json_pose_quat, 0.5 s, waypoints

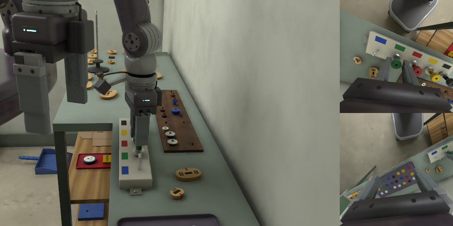R 353 -216 264, 0 0 -100, 0 100 0, 94. L 376 87 78, -1 1 -100, -51 86 1, 33. Base. Camera 572 -602 442, -17 91 -39, 98 20 5
{"right": {"position": [0.353, -0.216, 0.264], "rotation": [0.001, 0.000, -1.000, 0.000], "gripper": 0.094}, "left": {"position": [0.376, 0.087, 0.078], "rotation": [0.004, 0.265, -0.964, -0.004], "gripper": 0.033}, "base": [0.000, 0.000, 0.000]}

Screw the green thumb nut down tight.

{"left": {"rotation": [0.003, 0.738, -0.675, -0.002], "gripper": 0.034}}
